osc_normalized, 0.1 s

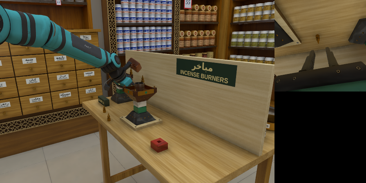R 827 156 84, 54 -11 -83, 19 98 -1, 33. Camera 110 -587 395, 68 68 -27, 70 -72 -3

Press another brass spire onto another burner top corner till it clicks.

[0.003, -0.002, -0.014, 0.000, 0.000, 0.000, 0.39]
